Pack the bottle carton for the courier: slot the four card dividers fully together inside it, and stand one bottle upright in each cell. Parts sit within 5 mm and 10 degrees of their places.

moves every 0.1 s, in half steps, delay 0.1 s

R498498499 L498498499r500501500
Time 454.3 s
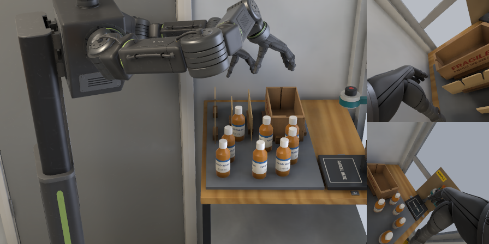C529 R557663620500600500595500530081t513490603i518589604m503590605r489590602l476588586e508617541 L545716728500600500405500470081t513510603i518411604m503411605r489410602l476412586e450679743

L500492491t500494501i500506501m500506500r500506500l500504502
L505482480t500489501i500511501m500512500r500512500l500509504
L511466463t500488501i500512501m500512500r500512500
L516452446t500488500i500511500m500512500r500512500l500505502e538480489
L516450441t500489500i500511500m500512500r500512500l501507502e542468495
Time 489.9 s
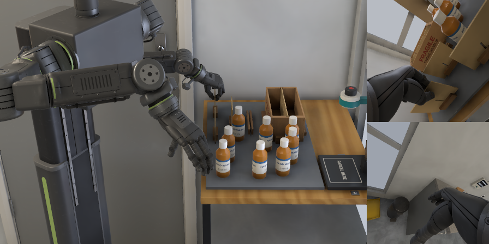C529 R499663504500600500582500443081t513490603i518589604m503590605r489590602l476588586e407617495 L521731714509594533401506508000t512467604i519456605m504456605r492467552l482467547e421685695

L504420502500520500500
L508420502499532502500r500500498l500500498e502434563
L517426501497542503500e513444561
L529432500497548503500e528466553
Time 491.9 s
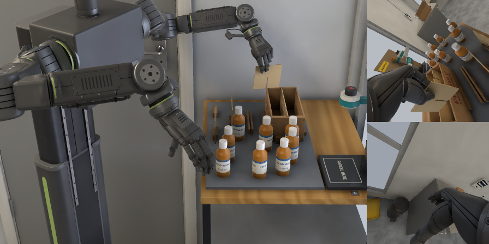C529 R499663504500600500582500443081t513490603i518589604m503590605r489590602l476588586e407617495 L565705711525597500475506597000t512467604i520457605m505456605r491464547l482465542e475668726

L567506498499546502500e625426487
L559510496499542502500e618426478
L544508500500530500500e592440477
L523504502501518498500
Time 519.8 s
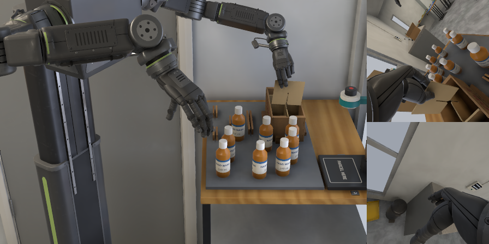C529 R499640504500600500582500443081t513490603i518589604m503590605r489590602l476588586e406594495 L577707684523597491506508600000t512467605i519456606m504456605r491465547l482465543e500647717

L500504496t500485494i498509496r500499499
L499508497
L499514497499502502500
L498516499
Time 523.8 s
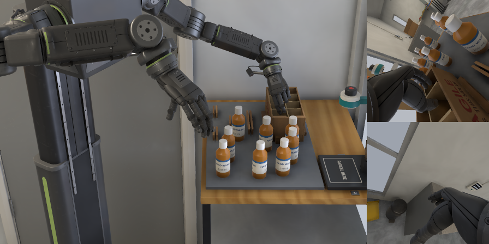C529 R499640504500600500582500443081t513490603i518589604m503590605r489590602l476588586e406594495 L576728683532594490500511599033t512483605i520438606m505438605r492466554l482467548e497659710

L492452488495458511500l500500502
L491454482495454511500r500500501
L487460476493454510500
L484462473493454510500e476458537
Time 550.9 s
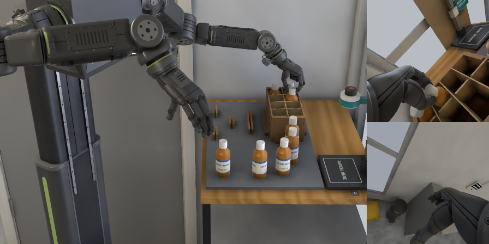C529 R499640504500600500582500443081t513490603i518589604m503590605r489590602l476588586e406594495 L589724704503600498402503519018t512476604i520445606m505447605r492464547l482465542e493665707

Lt500501500i500498500
Lt500502500i500498500m500498500
Lt500502500i500498500m500497500
Lt500506500i500495500m500493500r500500501l500500501
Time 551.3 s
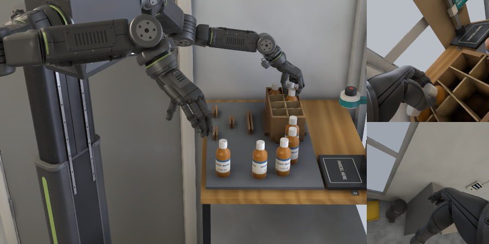C529 R499640504500600500582500443081t513490603i518589604m503590605r489590602l476588586e406594495 L589725704503600498402503519022t512478604i520442606m505445605r492465547l482465542e493665707

Li500495500m500493500r500502502l500501503
Lr500501505l500502505
Lt501502500l500501503
Lm501499500r500500503
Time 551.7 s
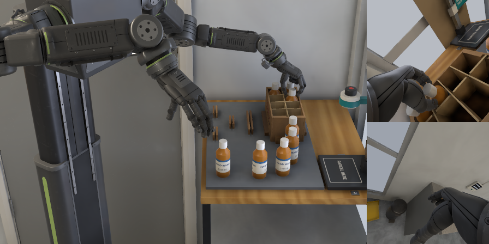C529 R499640504500600500582500443081t513490603i518589604m503590605r489590602l476588586e406594495 L589725704503600498402503519033t512483604i520437606m505438605r492466551l481467546e493665707

L496496498r500500502l501500501
hold
L496496498r500500502l500500501
Ll500500501
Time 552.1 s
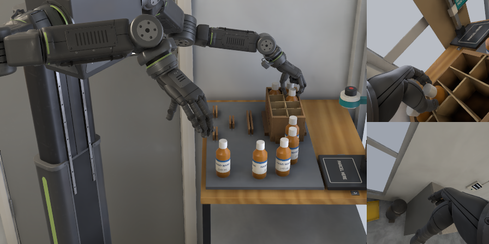C529 R499640504500600500582500443081t513490603i518589604m503590605r489590602l476588586e406594495 L589725704503600498402503519034t513484604i520437606m506438605r492466554l482467547e492665707

Lr500500502l500500501
Ll500500501
Ll500500501
L498486499l500500501
L498466499l501500501
L495450478
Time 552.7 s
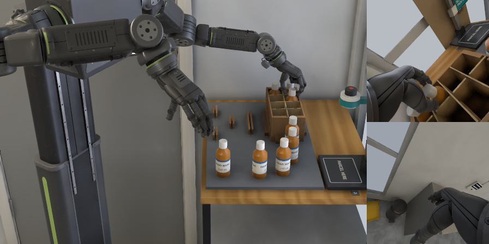C529 R499640504500600500582500443081t513490603i518589604m503590605r489590602l476588586e406594495 L589724704503600498402503519034t513484604i520437606m506438605r492466555l482467549e492665707

L489446442
L484454400502504501500
L479468374
L478480357502506501500
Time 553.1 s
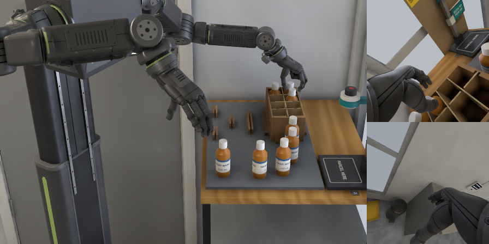C529 R499640504500600500582500443081t513490603i518589604m503590605r489590602l476588586e406594495 L587716694503600499402503520034t513484604i520437606m506438605r492466556l483467550e490665709

L478490353499508502500
L479496356499508502500
L479502360499508502500
L481506379
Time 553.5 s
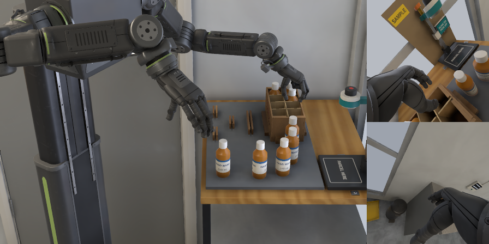C529 R499640504500600500582500443081t513490603i518589604m503590605r489590602l476588586e406594495 L584715668502600500403502524034t513484604i520437606m506438605r492466556l483467550e491671702

L485512405
L489512438
L493508468
hold
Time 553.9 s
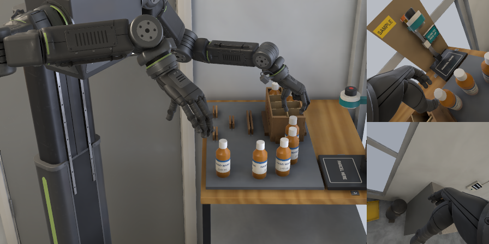C529 R499640504500600500582500443081t513490603i518589604m503590605r489590602l476588586e406594495 L582717655501600500403501525034t513484604i520437606m506438605r492466556l483467550e492675696

hold
hold
hold
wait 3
L499500502
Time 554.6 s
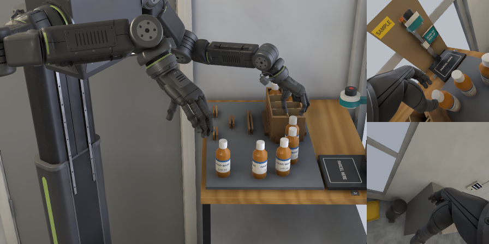C529 R499640504500600500582500443081t513490603i518589604m503590605r489590602l476588586e406594495 L582717654502600499403502526034t513484604i520437606m506438605r492466556l483467550e492675696

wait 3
L499510502501500498500
L498522504
L497534503
L497540501t500498500i500504500m500503500
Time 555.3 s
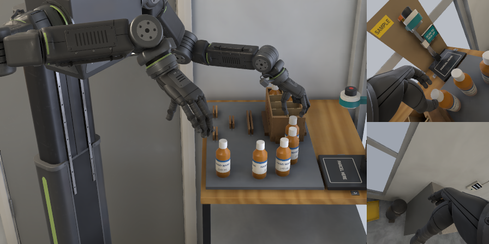C529 R499640504500600500582500443081t513490603i518589604m503590605r489590602l476588586e406594495 L582720655502600500403502526034t513484604i520437606m506438605r492466556l483467550e491676695

L497534501t500492500i500509499m500508500
L500524500t500496500i500502499m500504500
L499512502t500494499i499503499m500502499r500500499
Lt501489497i499506499m499504498r500500497l500500498
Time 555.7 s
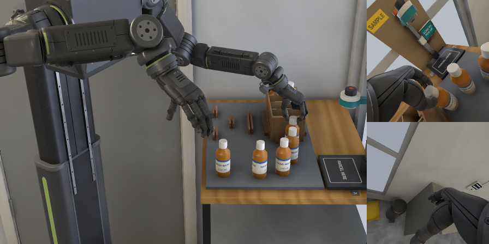C529 R499640504500600500582500443081t513490603i518589604m503590605r489590602l476588586e406594495 L582724655502600500403502526024t513479604i520442605m506443605r492466556l483467550e491676694

Lt501483495i499510498m499508497
L497500501l500500498
Lr500500498l500500498
Lt502485496i499509498r500500498
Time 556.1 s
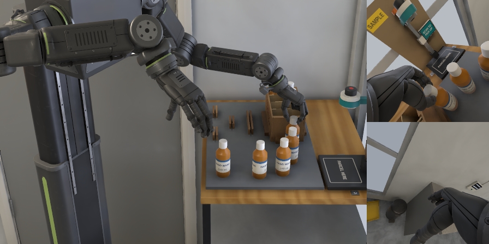C529 R499640504500600500582500443081t513490603i518589604m503590605r489590602l476588586e406594495 L582725655502600500403502526018t512476603i520444605m505445604r492466553l482467547e491677693

Lr500500498l500500498
Lr500500498
L497490501
L497472501r500500498l500499498
L499440502
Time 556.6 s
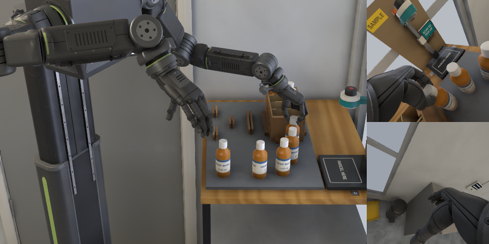C529 R499640504500600500582500443081t513490603i518589604m503590605r489590602l476588586e406594495 L582725655502600500403502526018t512475604i521444605m505445604r492466550l482467545e491677694

L498406504
L500378509r500499499l500499499
L499364517
L504368539
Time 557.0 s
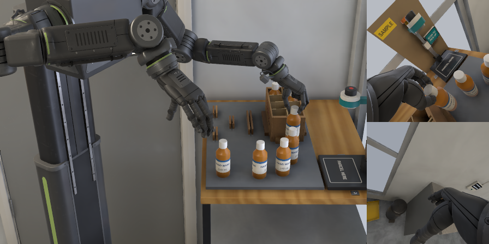C529 R499640504500600500582500443081t513490603i518589604m503590605r489590602l476588586e406594495 L582710656503600500403502525018t512475604i521444605m505445604r492466548l482465543e493672698

L509386566
L515418597i498510497r499499499
L518454618
L519488630
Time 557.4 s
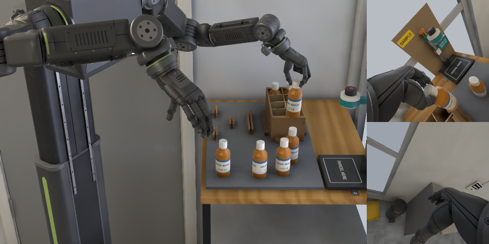C529 R499640504500600500582500443081t513490603i518589604m503590605r489590602l476588586e406594495 L584693666502600500403502526018t512475604i520444605m505445604r492465548l482465543e494665706

L521514631
L517528611
L511538580501500498500
L506534545
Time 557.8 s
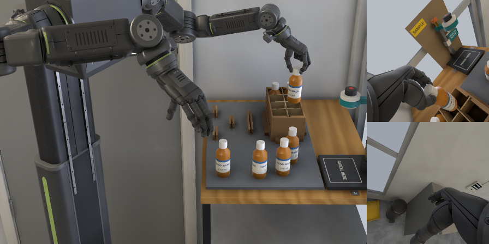C529 R499640504500600500582500443081t513490603i518589604m503590605r489590602l476588586e406594495 L587695686502600499403502526018t512475604i520444605m505445604r491465547l482465543e492663710

L500522520
L497508505
hold
hold
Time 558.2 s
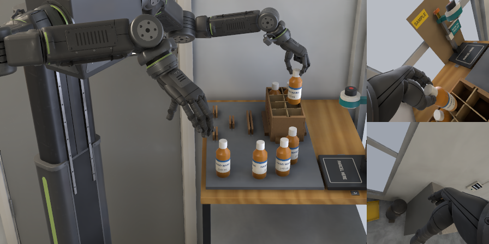C529 R499640504500600500582500443081t513490603i518589604m503590605r489590602l476588586e406594495 L588699690503600499403503526018t512475604i520444605m505445604r491465547l482465543e492663709

hold
hold
L496496498
hold
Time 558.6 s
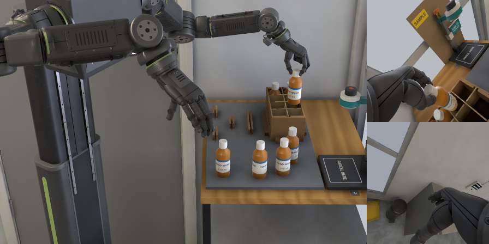C529 R499640504500600500582500443081t513490603i518589604m503590605r489590602l476588586e406594495 L588699690503600499403503526018t512475604i520444605m505445604r491465547l482465543e492663709

hold
Lt503486496i498511497m501505499r500499500
hold
hold
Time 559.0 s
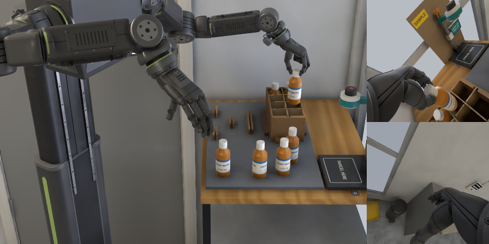C529 R499640504500600500582500443081t513490603i518589604m503590605r489590602l476588586e406594495 L588699690503600499403503526018t513475604i520445605m505445604r491464547l482465543e492663709

L496506500496498500500
L495518502494498499500
L495530502
L497540503496500498500
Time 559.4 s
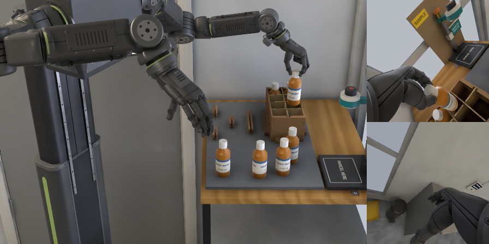C529 R499640504500600500582500443081t513490603i518589604m503590605r489590602l476588586e406594495 L588701690503600497403503525018t513476604i520445605m506446605r491464547l482465543e491664709

L497564501
L498588499
L496600498
L496594498
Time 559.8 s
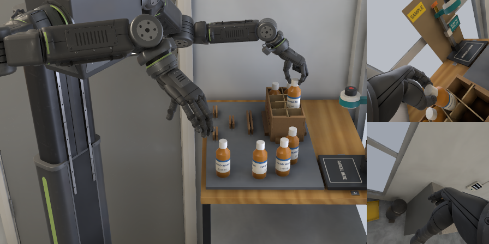C529 R499640504500600500582500443081t513490603i518589604m503590605r489590602l476588586e406594495 L588710690503600496403504525018t513476604i520445605m506446605r491464547l482465543e490667707

L496570500
L496546500t502488497i499508498m500503499
L497524501t501496499i499503499m500501500
L497510501t500501500i500499500m500499500
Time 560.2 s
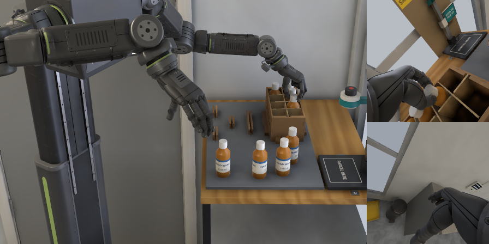C529 R499640504500600500582500443081t513490603i518589604m503590605r489590602l476588586e406594495 L588724690503600496403504525018t513476604i520445605m506446605r491464547l482465543e491670703

L497508501t500501500i500499500
Lt500502500i500498500m500498500
Lt500502500i500498500m500497500
Lt500506500i500494500m500494500r500501501l500501501
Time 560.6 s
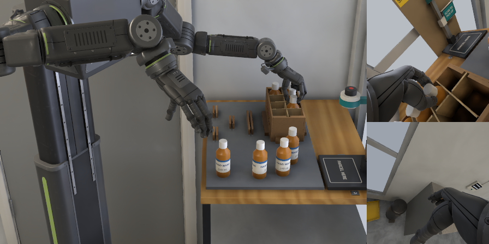C529 R499640504500600500582500443081t513490603i518589604m503590605r489590602l476588586e406594495 L588725690503600496403504525023t513478604i520442605m506444605r491464547l482465543e491670702

Li500495500r500501504l500500502
Lt499504500m500496500r500501503l500501503
L496494500r500502503
L497480501r500501504l501502504
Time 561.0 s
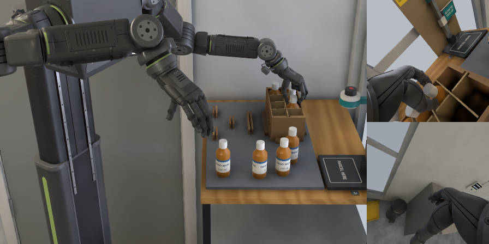C529 R499640504500600500582500443081t513490603i518589604m503590605r489590602l476588586e406594495 L588725690503600496403504525033t513483604i520437605m506439605r492465550l482465545e491670702

L498462495
L495448469r500499503l501501503
L487446437500502500500r500500502
L481456403502506501500l500500501
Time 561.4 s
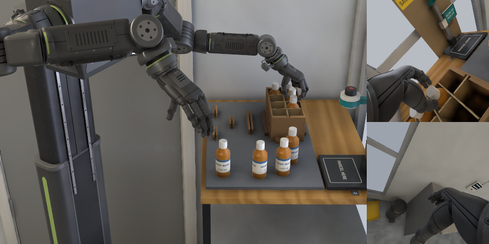C529 R499640504500600500582500443081t513490603i518589604m503590605r489590602l476588586e406594495 L588720689503600496403504525034t512484604i520437605m506438605r492466554l482467549e490670703

L475470383502508501500
L474482371502512501500
L474490367502512501500
L475494367502514501500
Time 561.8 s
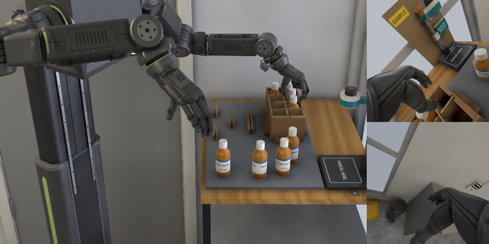C529 R499640504500600500582500443081t513490603i518589604m503590605r489590602l476588586e406594495 L585715672503600498404503529034t512484604i520437605m506438605r492466555l482467550e490672701

L475498367502512501500
L476500372502512501500
L477506379
L481510403500506500500
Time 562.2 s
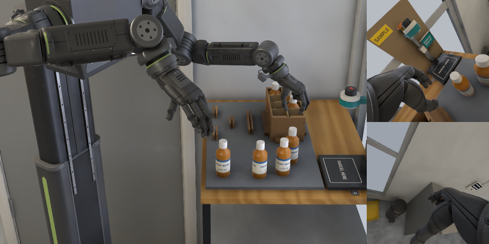C529 R499640504500600500582500443081t513490603i518589604m503590605r489590602l476588586e406594495 L580715648502600500407502536034t512484604i520437605m506438605r492466555l482467550e492678691

L486512430
L492510461
hold
hold
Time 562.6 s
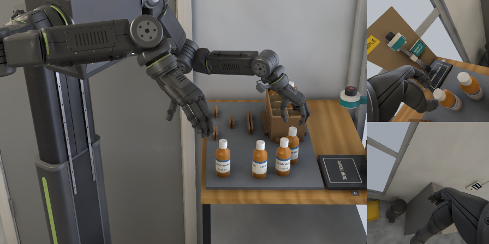C529 R499640504500600500582500443081t513490603i518589604m503590605r489590602l476588586e406594495 L578716637502600500407502538034t512484604i520437605m506438605r492466555l482467550e493680685

hold
hold
hold
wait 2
L498500504
